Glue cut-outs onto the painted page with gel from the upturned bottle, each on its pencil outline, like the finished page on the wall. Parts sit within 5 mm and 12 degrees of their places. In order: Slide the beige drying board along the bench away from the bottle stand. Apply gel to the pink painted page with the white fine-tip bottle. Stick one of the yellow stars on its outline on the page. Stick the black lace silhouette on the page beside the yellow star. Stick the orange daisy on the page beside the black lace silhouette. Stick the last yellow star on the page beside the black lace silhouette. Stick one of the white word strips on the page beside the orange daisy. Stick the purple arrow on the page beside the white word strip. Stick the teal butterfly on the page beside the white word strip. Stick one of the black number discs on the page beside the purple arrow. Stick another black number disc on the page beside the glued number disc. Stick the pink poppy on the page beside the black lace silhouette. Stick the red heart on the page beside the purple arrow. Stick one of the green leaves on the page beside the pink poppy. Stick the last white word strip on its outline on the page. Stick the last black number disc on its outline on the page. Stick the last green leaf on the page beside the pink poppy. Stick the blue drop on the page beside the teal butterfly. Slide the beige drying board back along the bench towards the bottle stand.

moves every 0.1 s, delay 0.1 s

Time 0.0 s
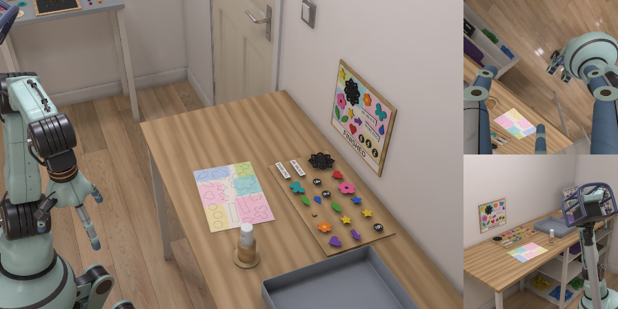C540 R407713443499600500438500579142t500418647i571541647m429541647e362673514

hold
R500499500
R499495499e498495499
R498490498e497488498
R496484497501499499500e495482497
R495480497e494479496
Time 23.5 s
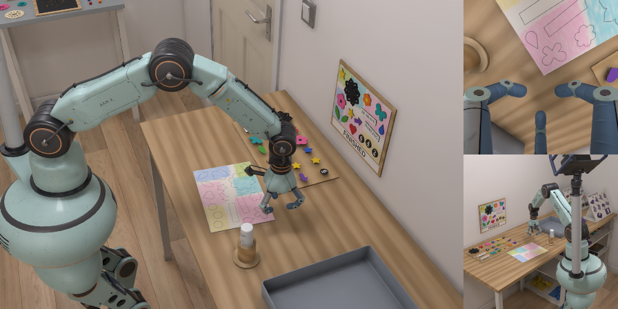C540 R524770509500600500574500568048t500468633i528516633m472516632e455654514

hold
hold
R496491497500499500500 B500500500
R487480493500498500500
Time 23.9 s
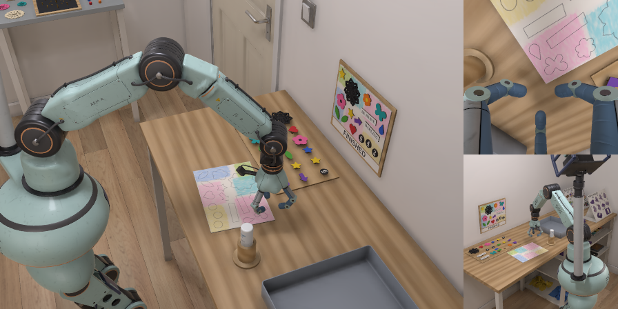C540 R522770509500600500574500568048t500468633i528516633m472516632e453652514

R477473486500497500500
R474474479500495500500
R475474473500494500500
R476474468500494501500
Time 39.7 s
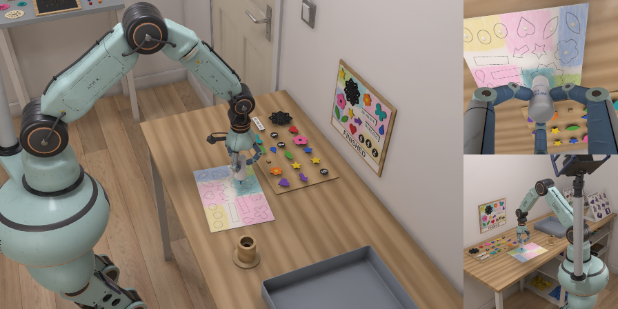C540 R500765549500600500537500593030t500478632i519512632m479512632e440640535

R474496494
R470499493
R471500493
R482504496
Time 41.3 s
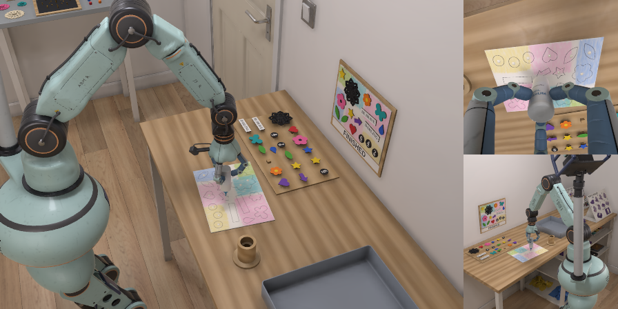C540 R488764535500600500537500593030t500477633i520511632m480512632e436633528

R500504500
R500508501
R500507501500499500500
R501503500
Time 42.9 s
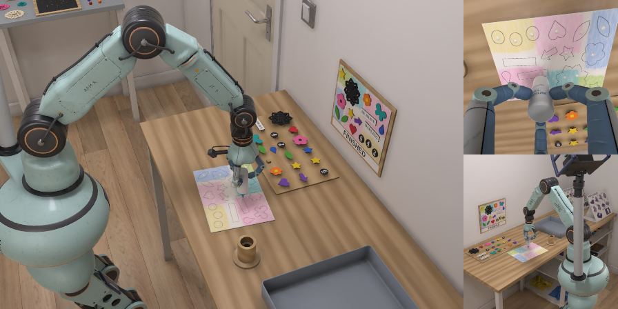C540 R504764534500600500536500593030t500477633i520511633m480512632e444641528

R525503507
R509507502
R501506500
R499504500
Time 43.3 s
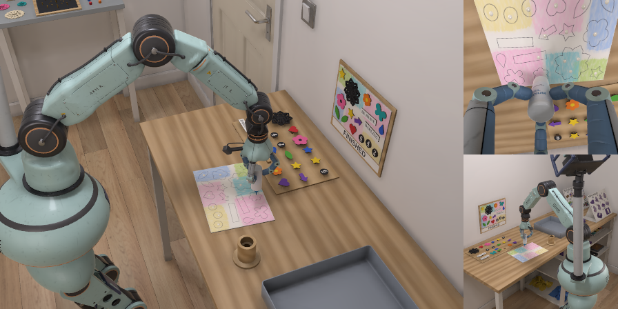C540 R512766536500600500536500593030t500477633i520511633m480512632e448646528

R501497497
R502492491
R504493480
R506497469
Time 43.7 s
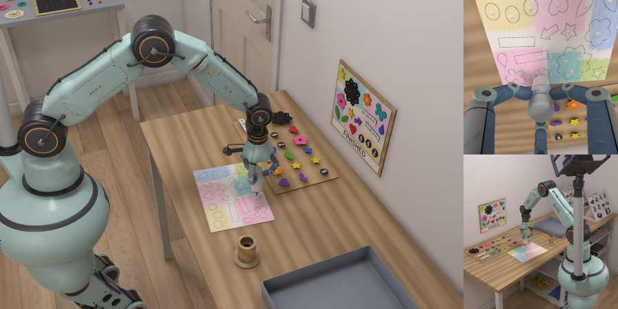C540 R513764533500600500536500593030t500477633i520511633m480512632e447645526

R508499465
R508500467
R505503480
R502507494
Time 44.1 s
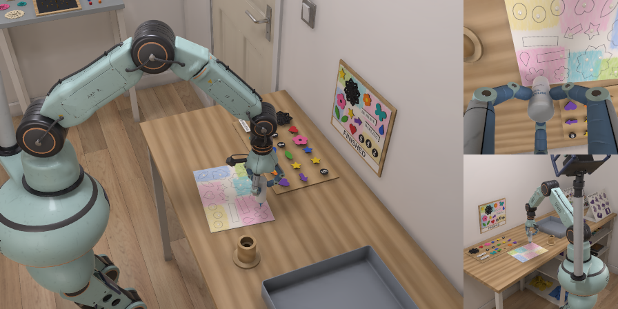C540 R516764519500600501536500593030t500477633i520511633m480512632e449647520

R500507500
R499503501
R496497501
R490492503
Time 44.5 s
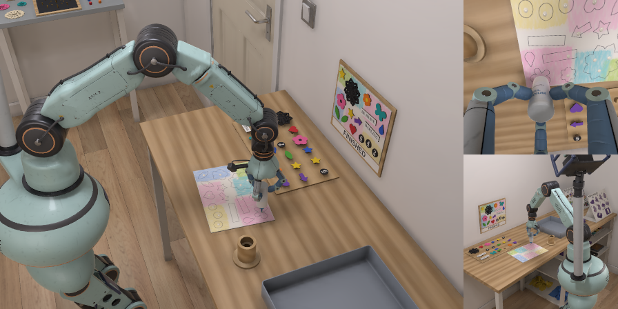C540 R516766519500600500536500593030t500477633i520511633m480512632e449647520

R475493508
R463496511
R473502508i496499498m502498499
R490506503
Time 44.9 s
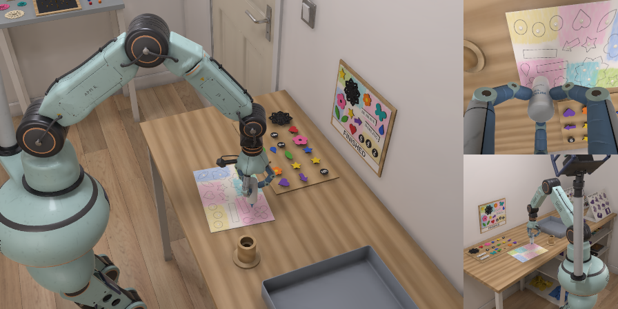C540 R504764523501600500536500593030t500477633i520511633m480512632e443640522

R499507500
R500504500
R497497501
R491492501
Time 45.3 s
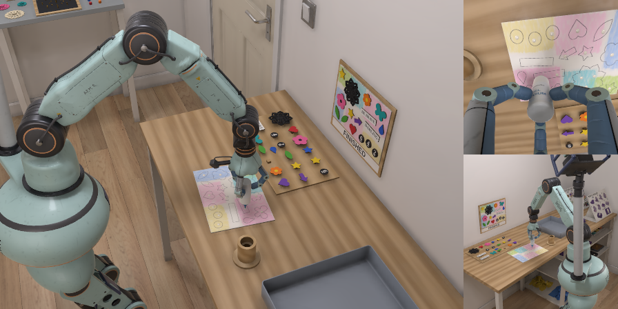C540 R503766523500600500536500593030t500477633i519512632m479511632e443640522

R480492502
R473497503
R480503502
R492507500
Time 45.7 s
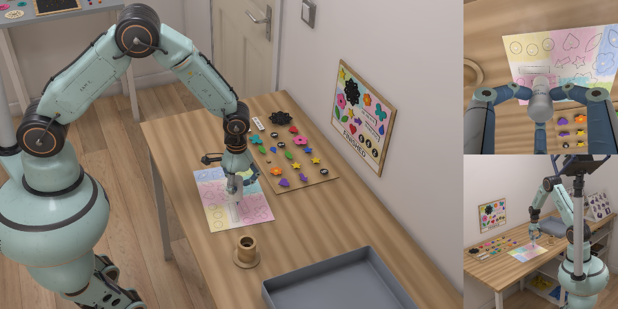C540 R494764524500600500536500593030t500477633i519512632m479511632e439635523

R500506500
R501503499
R501497496
R501492490
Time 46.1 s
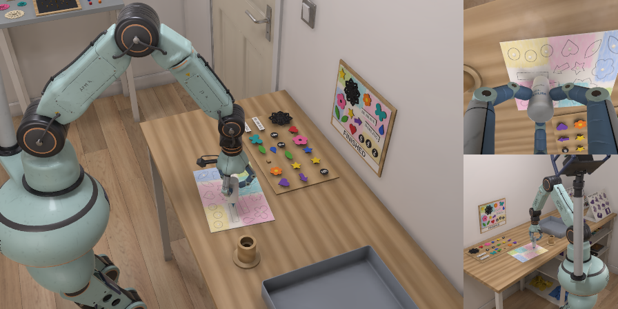C540 R494766524500600500536500593030t500477633i519512632m479511632e440636523

R504493479
R506497470
R505503478t500503498i498498498m504499498
R502507492
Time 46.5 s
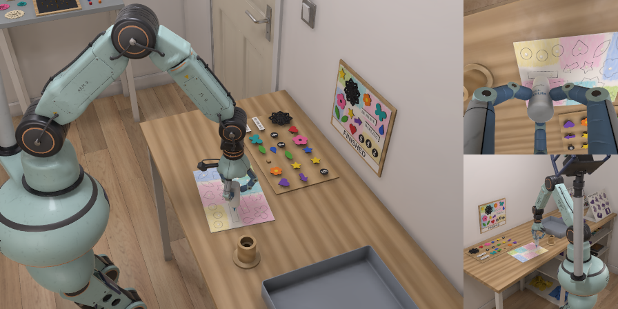C540 R496764514500600501536499593030t500477633i519512632m479511632e440636518

R500506500
R500503501
R504497499
R509492497
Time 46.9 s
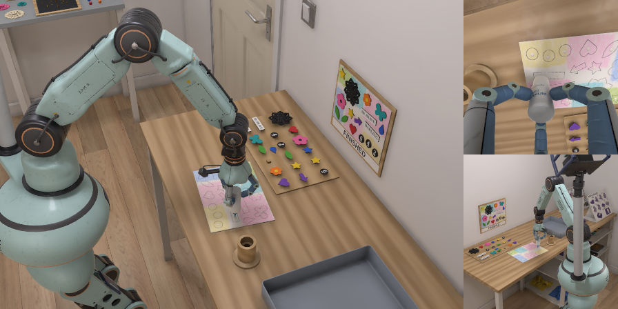C540 R496766514500600500536500593030t500478632i520512632m480512632e441637518

R519493494
R527497492
R520499494
hold
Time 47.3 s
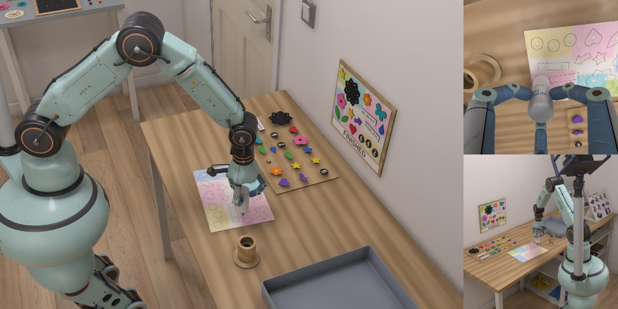C540 R504764511500600500536500593030t500478632i520512632m480512632e444640516

hold
R499500500
R500501500
R501504500
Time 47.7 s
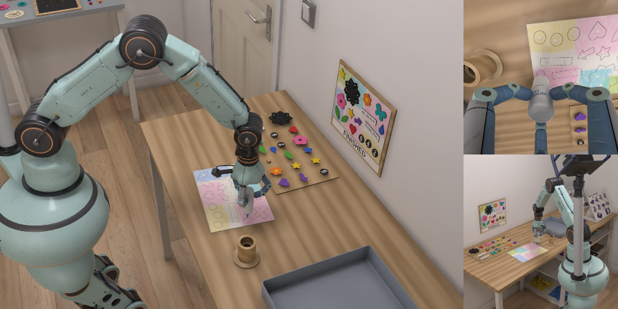C540 R505764511500600500536500593030t500478632i520512632m480512632e444640516

R500507501500501500500
R500507501t500502499i497499499
hold
R500496500
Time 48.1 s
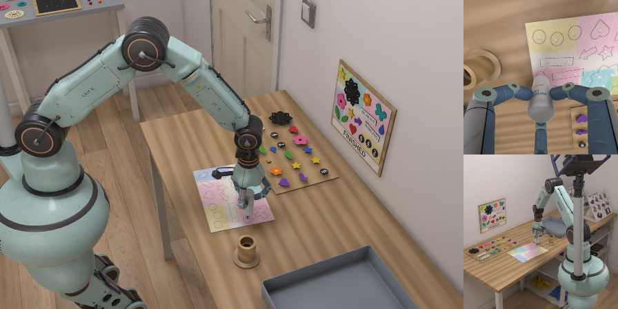C540 R505767511500600500537500593030t500478632i520512632m480512632e445642516

R500491500
R500492500
hold
hold
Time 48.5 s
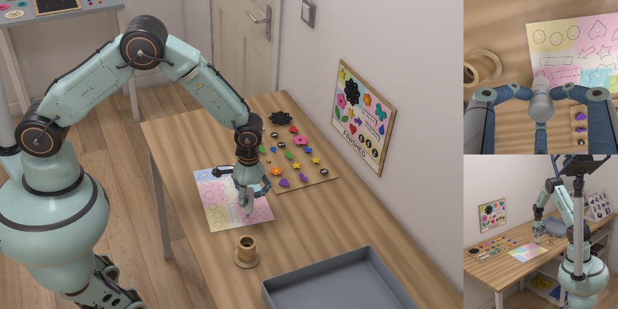C540 R505764511500600500537500593030t500478632i520512632m480512632e444640516

hold
R500488493
R499476484
R498469472
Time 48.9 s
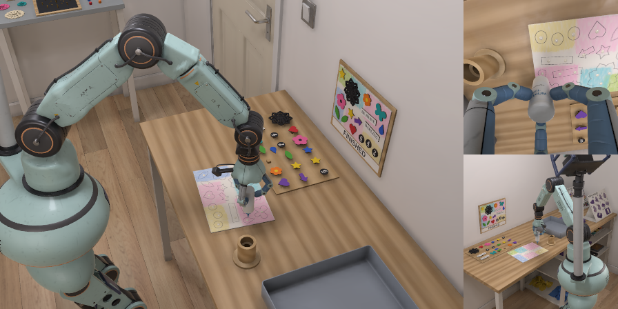C540 R505759508500600500537500593030t500478632i520512632m480512632e442637514

R498469463
R499469457
R499471456
R499477456
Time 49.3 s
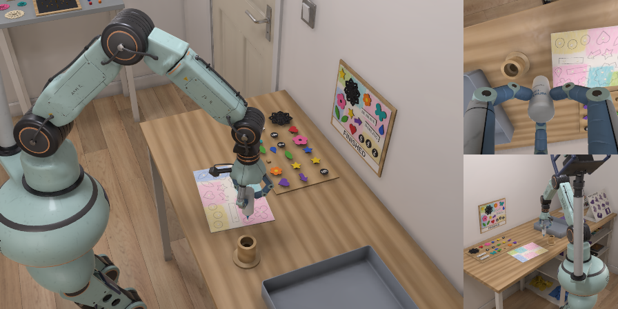C540 R504747493500600501537499593030t500478632i520512632m480512632e437633509

R499485458
R499499469
R499510481
R500510492499499500500
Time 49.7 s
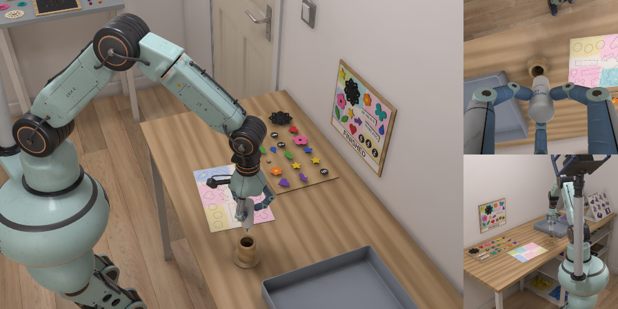C540 R503744477500600501537499593030t500478632i520512632m480512632e436633500

hold
hold
hold
R499508500
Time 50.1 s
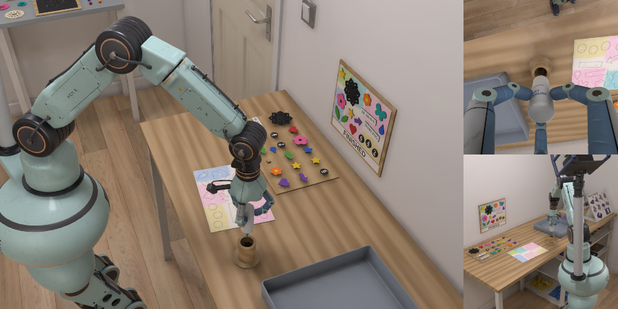C540 R503745476500600500536500593030t500478632i520512632m480512632e436633500

R499516500
R499519500
R500518500
R500516500
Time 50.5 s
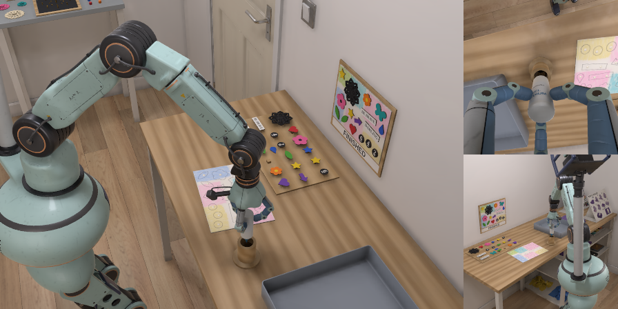C540 R503753476500600500536500593030t500478632i520512632m480512632e439636499

R500514500
R499513500
R500511500
R500511500
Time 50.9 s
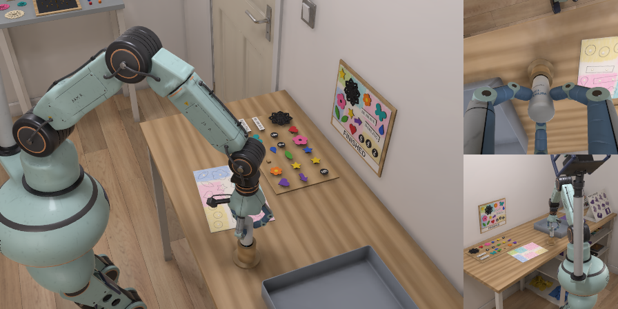C540 R503758476500600500536500593030t500478632i520512632m480512632e441639498

R500511500
R500510500
R500507500t500501499i497500499m502498498
R500504500t500501500i499500500m501499500
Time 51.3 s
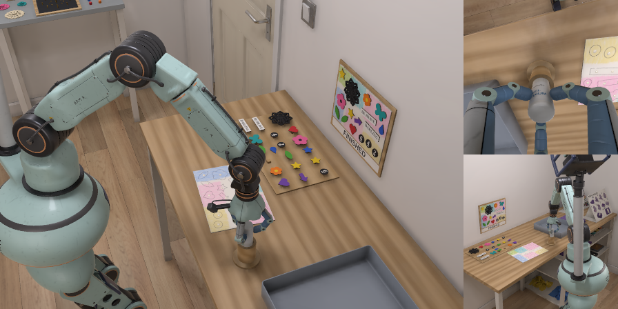C540 R503763476500600500536500593030t500478632i520512632m480512632e443641498

Rt500499500i501500500m499501500
Rt500497500i503501500m497502500
Rt500494501i505502500m496503500
Rt500493500i505503500m495503500
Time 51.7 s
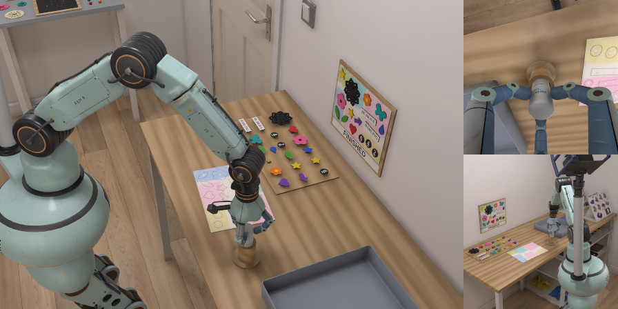C540 R503763476500600500536500593036t500475632i522513632m477514632e443642498

Rt500495500m497502500
Rt500498500i502501500
hold
hold
R501486501
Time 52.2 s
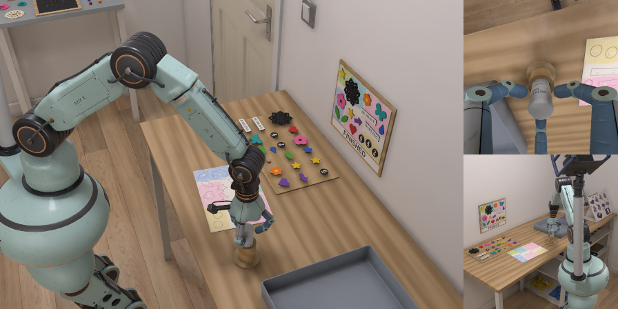C540 R503763476500600500536500593044t500470633i526515633m474515632e443642498

R504471503
R513463510500501500500
R522467518
R528486529
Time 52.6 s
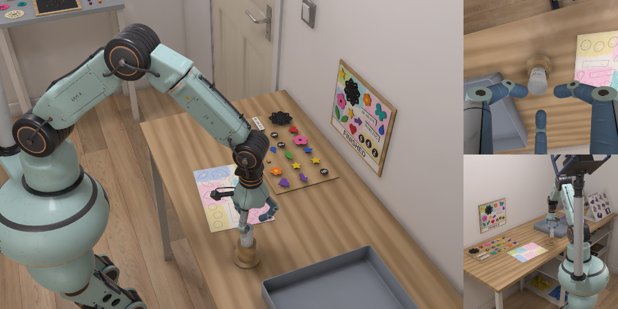C540 R508749480500600500537500593044t500470633i526515633m474515632e440637501

R528508538t500504500i497498500m503498500
R521523542t500504499i497498499m502498499
R513531542t500503500i497498500m503498500
R505536540t500502499i498499499m502499499
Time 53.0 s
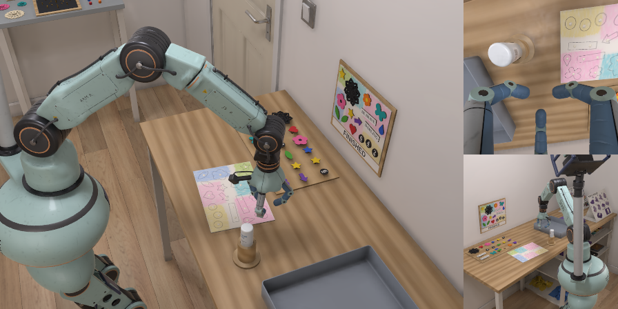C540 R518757497499600500537501593038t500474632i523513632m476514632e448645509

R500538535t500500501i499500501m501499501
R497537523t500501499i498499499m502499499
R497532512t500499500i500500501m499500500
R499519504m500500501
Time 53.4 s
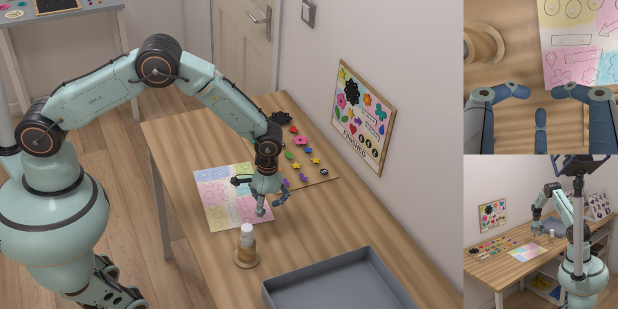C540 R518773508500600500537500593035t500474632i522513632m478513632e453653514

R500506501500501500500t500500501m500500501
R500500500
hold
hold
B507503500
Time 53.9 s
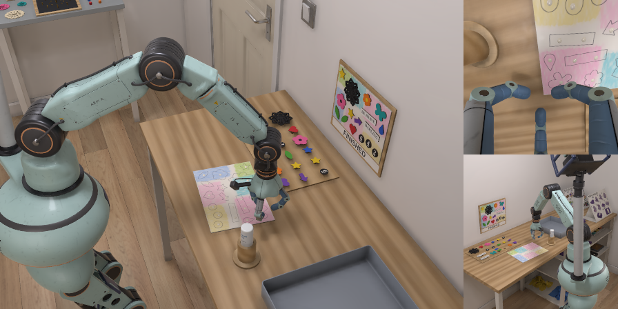C540 R517774508500600500538500592036t500474633i523513633m478513633e453654514

B520509501
B534516501
B545521501
R501501503500500500500 B551523502
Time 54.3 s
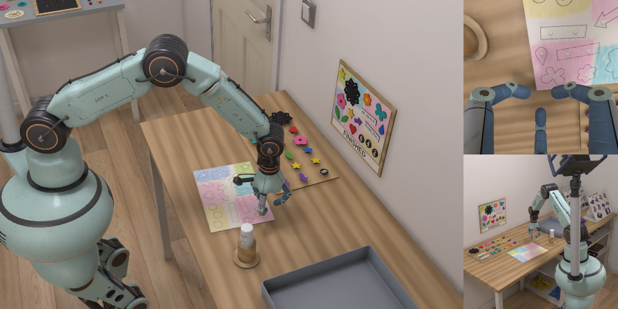C540 R522774518500600500538500593036t500474633i523513633m478513633e460654527

B552523502
B549522501
B542519501
B531514501
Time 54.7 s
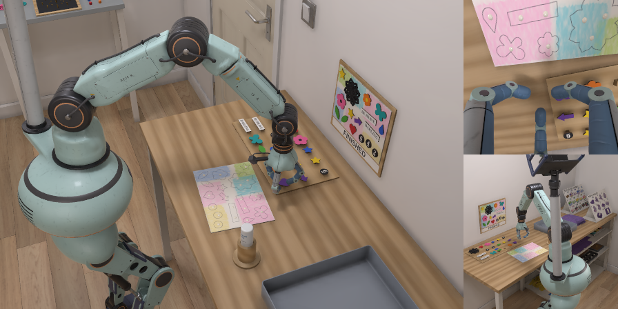C540 R534774540500600500537500593036t500474633i523513633m478513633e471654548

B517508501
hold
hold
hold
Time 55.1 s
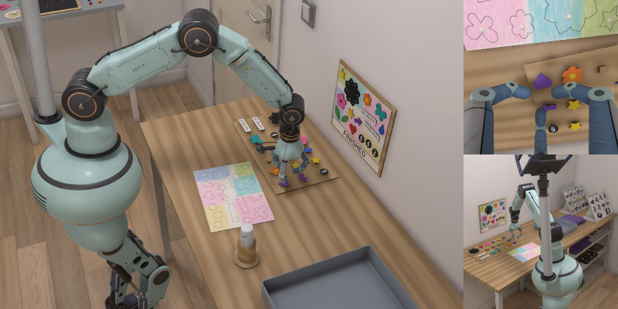C540 R537774547500600500537500593036t500474633i523513633m478513633e473654552

hold
hold
hold
hold
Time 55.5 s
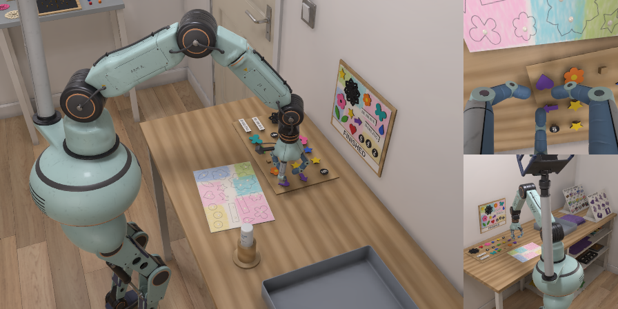C540 R537774547500600500537500593036t500474633i523513633m478513633e473654552

R503492507
R508486516
R514492528
R517503536
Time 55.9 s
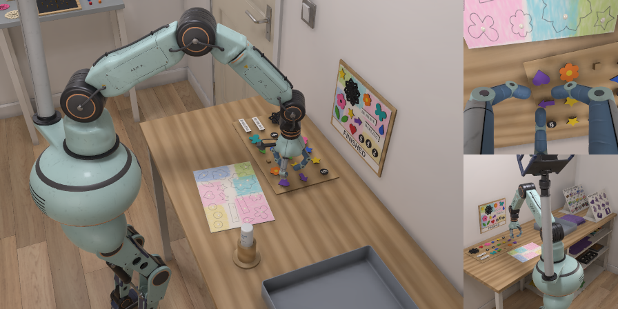C540 R539770551500600500537500593036t500474633i523513633m478513633e473654555

R518511537500501500500
R517515533
R511518523
R506517513
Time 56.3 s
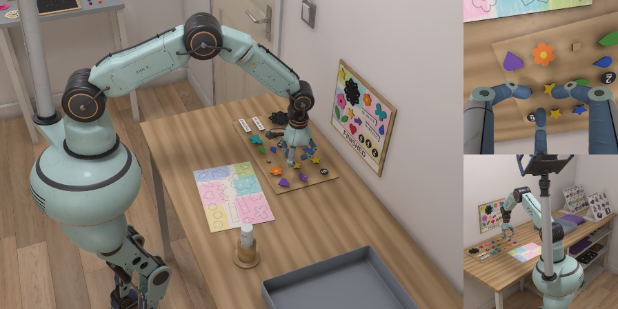C540 R546774565500600500538500592036t500474633i523513633m478513633e476661561

R503510505
hold
R500501500
hold
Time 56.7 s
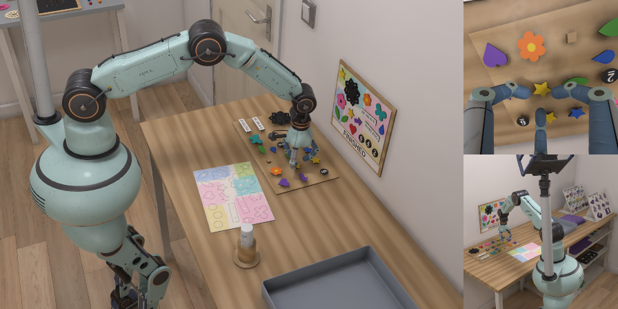C540 R548779568500600500538500592036t500474633i523513633m478513633e478666563

hold
hold
R500506500
R501512500500499500500
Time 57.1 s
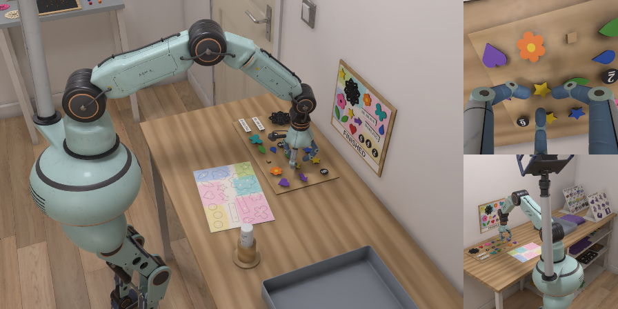C540 R548780568500600500538500592036t500474633i523513633m478513633e478667563

R501514500
R500511500
R500507500
R500504500
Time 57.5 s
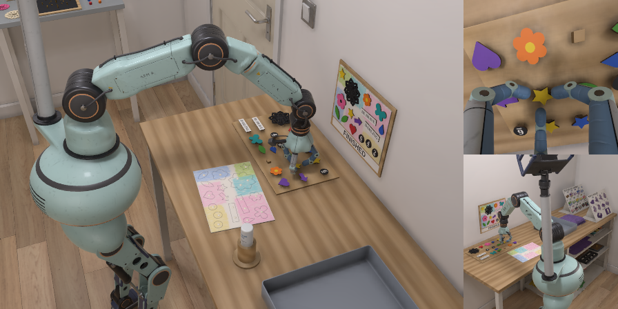C540 R548785568500600500537500593036t500474633i523513633m478513633e479670563

hold
hold
Rt500506500i494497500m505497500
Rt500501499i498499499m501499499
Rt500503498i496497497m504498498
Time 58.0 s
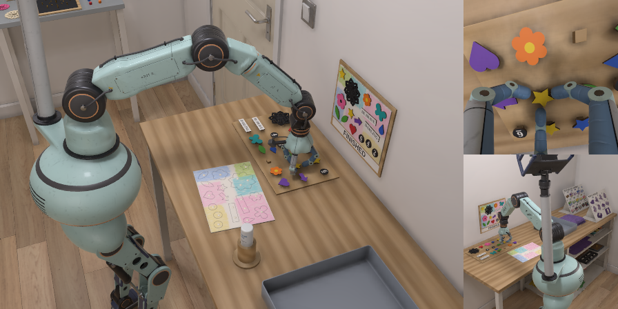C540 R548785568500600500537500593031t500477633i520512633m479512633e479670563

Rt500503500i495497500m504498500
Rt500509501i496498501m503498501
Rt500503501i497498501m503498501
Rt500498500i499499499m501500500
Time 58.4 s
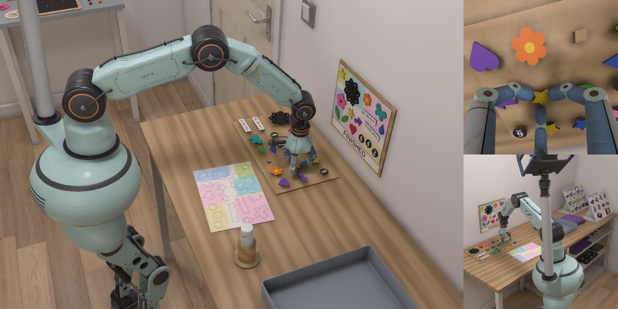C540 R548785568500600500537500593023t500482633i517510633m483510633e479670563

Rt500498498i496497497m503499498
Rt500500497m504499497
Rt500504498i494497497m505498497
hold
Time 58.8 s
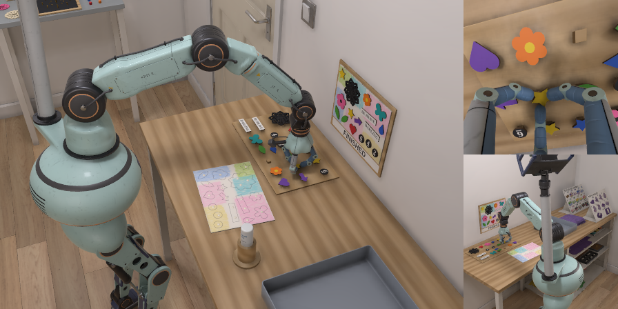C540 R548785568500600500537500593023t500480631i517509632m483509632e479670563

Rt500503500
hold
R500499500m504500499
R500494500m504501499
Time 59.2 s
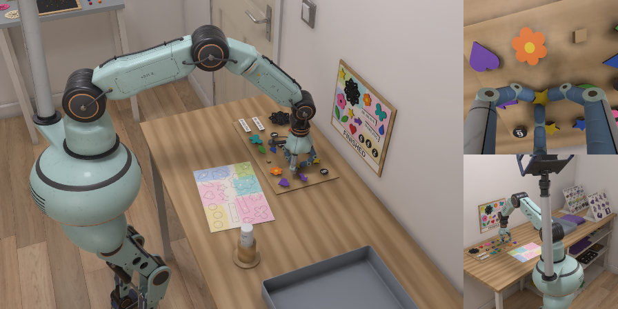C540 R548785568500600500537500593021t500481632i517510633m484507631e479670563

R498488500
R488482500500499500500
R475479501500498500500
R461484502500496500500
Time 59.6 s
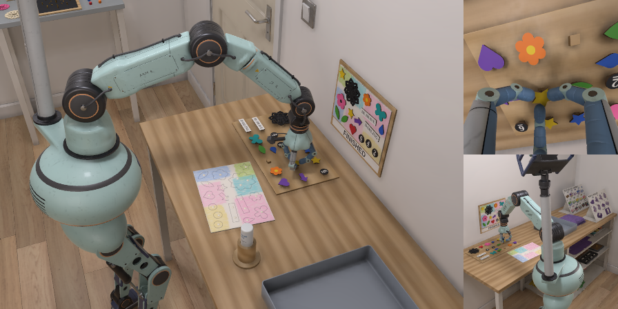C540 R546781568500600500537500593021t500481632i517510633m484507632e477665563

R451492503500495501500
R446499503500495501500
R446503503500495501500
R449508503500495501500
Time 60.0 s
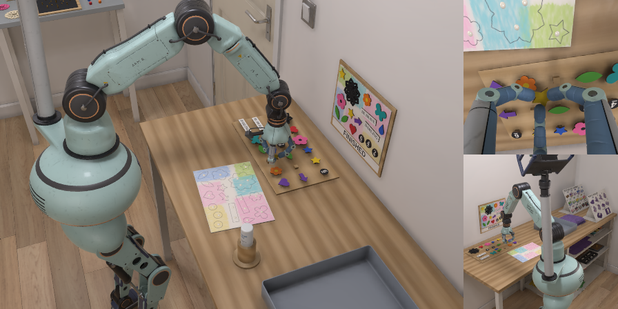C540 R523777570501600500530500596021t500482632i517509633m484507632e467646565

R455512503499495501500
R467516502
R480517501i494496497m504502499
R491512500
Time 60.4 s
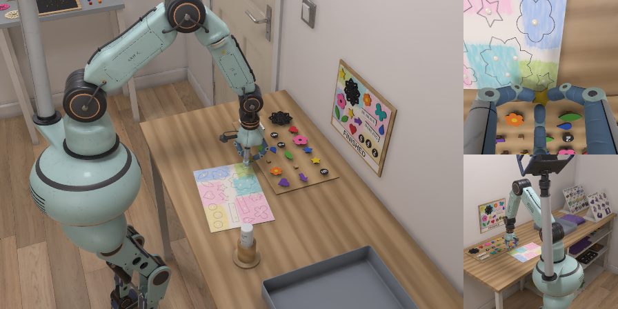C540 R507782571500600500524500597021t500482632i517509633m484507632e465644568

R498504500
Rt500501499i495496497
Rt500500499i495497497m502502500
hold
